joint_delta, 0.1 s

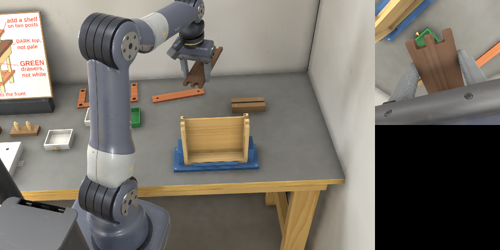R joints 13 24 77 -2 76 -5, 507 -106 257, 5 -4 -100, 12 99 -4, 59. Torso joints 476. Base. Camera -421 -369 984, 68 23 -69, 25 -97 -6

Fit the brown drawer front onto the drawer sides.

R508474514500513587490 B500500500
